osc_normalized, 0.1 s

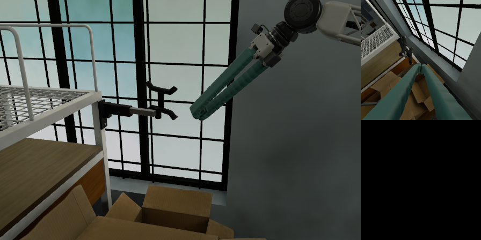R 885 -280 1404, 67 -11 -73, -58 -70 -43, 0. Camera 737 610 1688, 22 -92 -33, -97 -24 0

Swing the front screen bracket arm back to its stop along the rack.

[0.046, -0.045, -0.005, 0.029, -0.006, 0.028, 1.00]
